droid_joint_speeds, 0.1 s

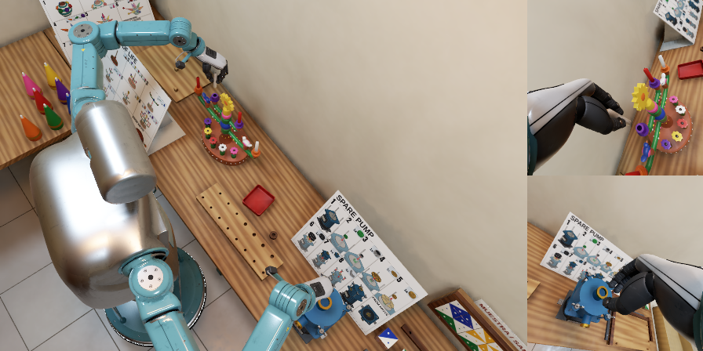R joints 90 93 -73 126 75 -71 39, 410 -408 380, 0 0 -100, 100 -7 0, 20, tips 15 29 124, 21 65 125, 4 64 125. L joints 75 81 -65 107 88 -60 2, 473 381 342, 0 0 -100, -91 41 0, 4, tips 15 -36 125, 21 -57 126, 4 -55 126. Torso joints 376. Base. Camera 92 -511 1532, 28 36 -89, 89 -44 10

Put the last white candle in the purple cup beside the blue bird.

[0.00, 0.00, 0.00, 0.00, 0.00, 0.00, 0.00, 0.79, 0.000, 0.000, 0.000, 0.000, 0.000, 0.000, 0.000, 0.000, 0.000, -0.19, 0.00, -0.10, 0.01, -0.12, 0.26, 0.01, 1.00, 0.000, 0.000, 0.000, 0.000, 0.000, 0.000, 0.000, 0.000, 0.000, 0.000, 0.000, 0.000, 0.00]
